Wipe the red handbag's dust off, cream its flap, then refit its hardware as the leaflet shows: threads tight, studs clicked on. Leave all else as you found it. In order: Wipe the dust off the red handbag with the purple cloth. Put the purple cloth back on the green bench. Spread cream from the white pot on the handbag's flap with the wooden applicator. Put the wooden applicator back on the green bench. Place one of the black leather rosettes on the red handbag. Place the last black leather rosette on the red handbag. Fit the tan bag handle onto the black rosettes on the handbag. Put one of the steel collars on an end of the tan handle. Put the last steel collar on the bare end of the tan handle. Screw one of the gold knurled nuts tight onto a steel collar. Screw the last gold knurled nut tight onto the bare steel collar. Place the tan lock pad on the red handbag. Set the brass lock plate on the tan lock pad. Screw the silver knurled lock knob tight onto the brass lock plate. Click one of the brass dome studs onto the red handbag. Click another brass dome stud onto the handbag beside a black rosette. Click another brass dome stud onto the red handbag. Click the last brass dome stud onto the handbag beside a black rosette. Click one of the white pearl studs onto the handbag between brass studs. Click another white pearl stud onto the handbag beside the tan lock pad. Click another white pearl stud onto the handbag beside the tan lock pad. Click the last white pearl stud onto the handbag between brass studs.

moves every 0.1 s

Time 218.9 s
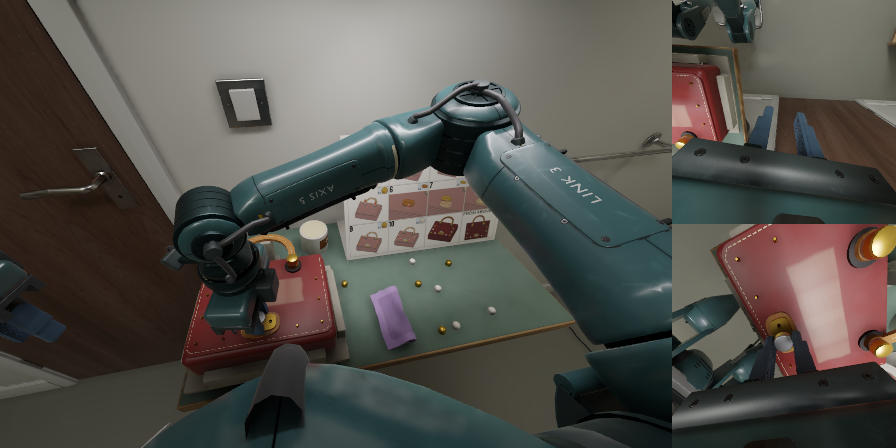C543 R468595293501600500501500600023e537526320 L401580282500600500400500498030e365537218 E490543

R497500500500520501500
R497500501500519501500
R497500501500519501500
R497500501500522501500
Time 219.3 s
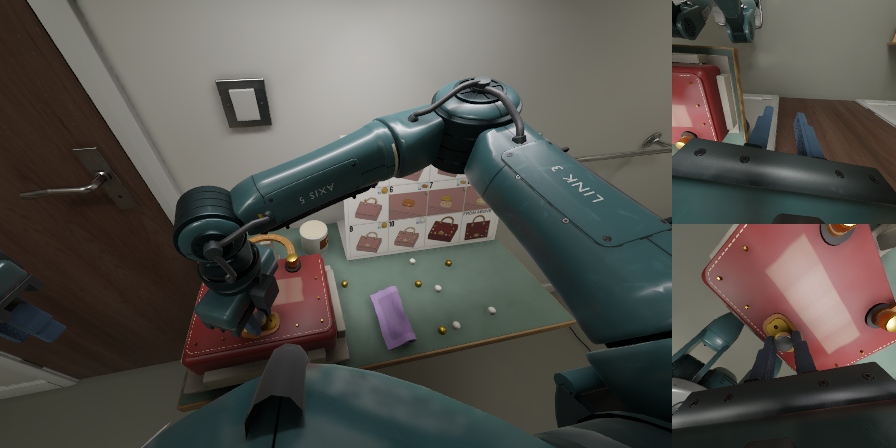C543 R468595293501600500529500596023e537526320 L401580282500600500400500498030e365537218 E490543

R497500501500534501500
R497500501500548501500
R497499501501556501500e497490497
R497499501501557500500
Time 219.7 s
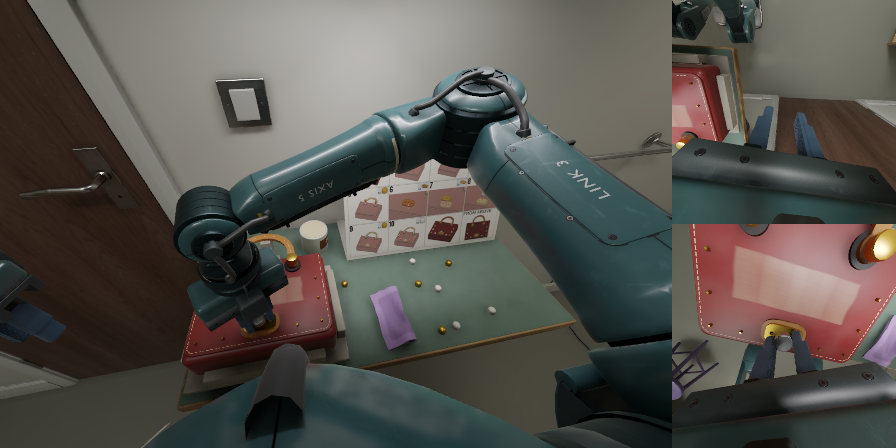C543 R468595293500600500584500555023e537523319 L401580282500600500400500498030e365537217 E490543

R498499501500557500500
R498499501501555500500
R498499501501542500500
R499499501500528500500
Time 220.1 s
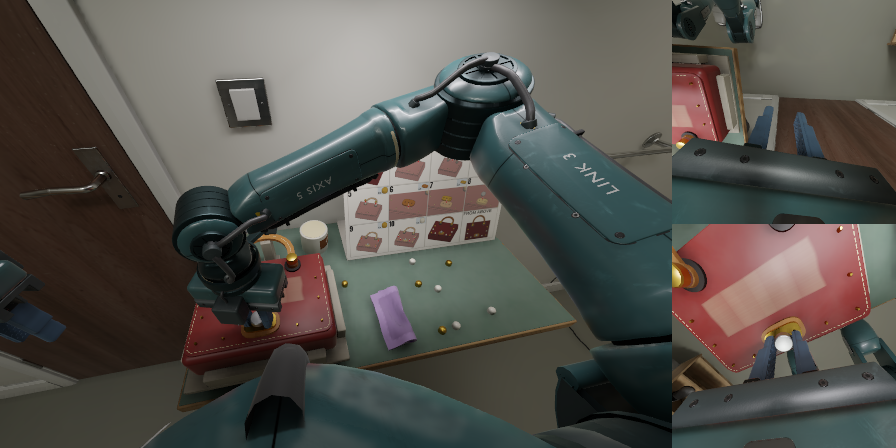C543 R468595293500600500599500490023e536520319 L401580282500600500400500498030e365537218 E490543

R499499501500520500500
R499499501500519500500
R499499501501519500500
R499499501501522500500
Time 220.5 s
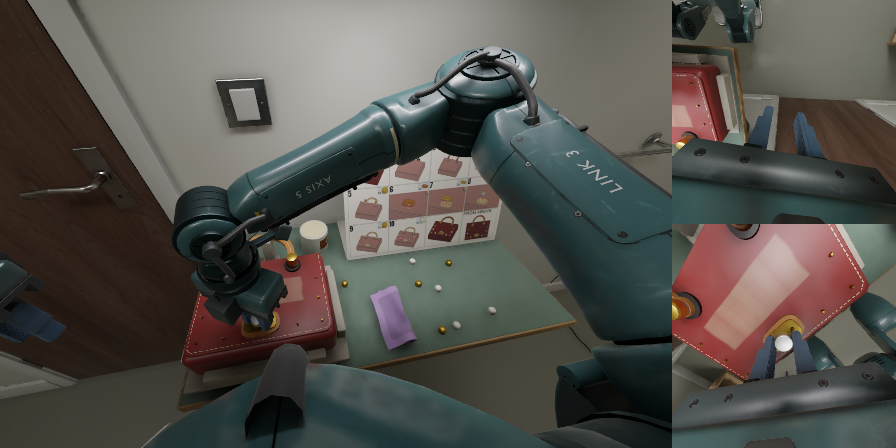C543 R468595293500600500594500466023e536519318 L401580282500600500400500498030e365537218 E490543

R499499501500534500500
R499499501500544500500e498489496
R500499501500532500500
R500499500500513500500
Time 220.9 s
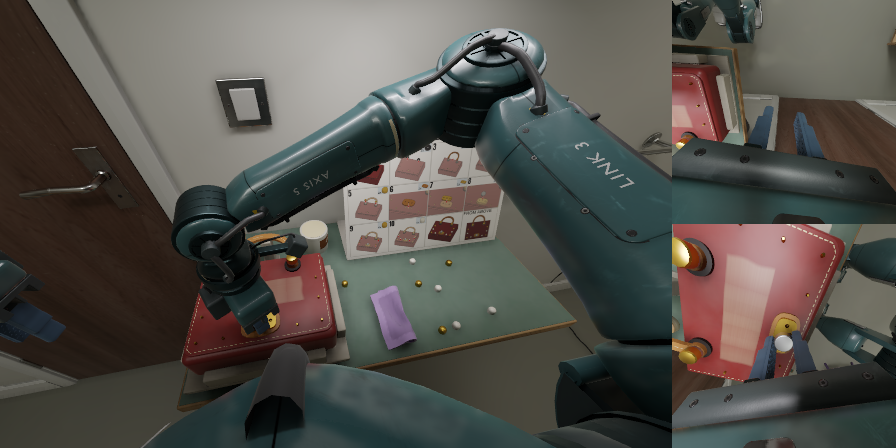C543 R468595293500600500566500425023e535516317 L401580282500600500400500498030e366537218 E490543

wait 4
R500498500
hold
hold
R500498500500477500510
R500498500500454500509
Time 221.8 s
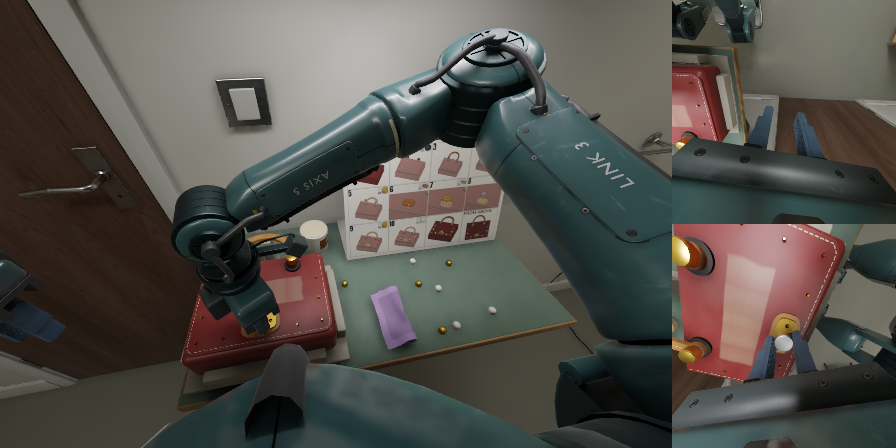C543 R468595293500600500567500426023e535516317 L401580282500600500400500498030e366537217 E490543

R501499500500444500500
R501501500500443500500
R500501500500443500500
R500501500500443500500
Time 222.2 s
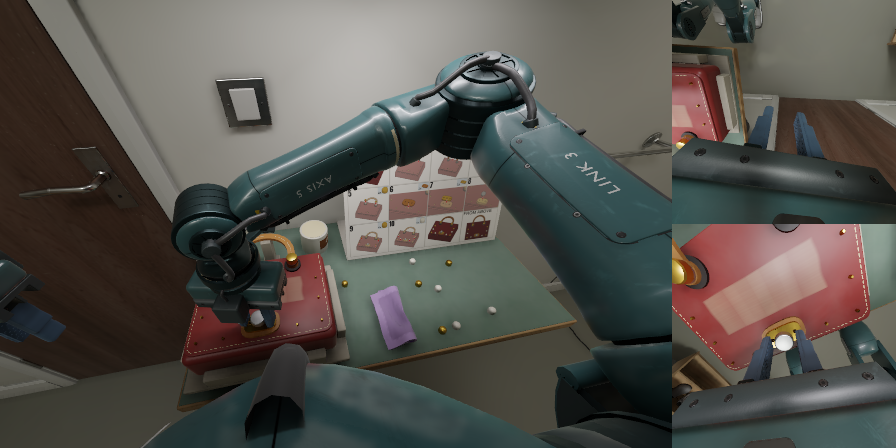C543 R468594293500600500600500497032e536521319 L401580282500600500400500498030e366537218 E490543

R500500500500443500500
R500500500500443500500
R500500500500442500500
R500500500500442500500
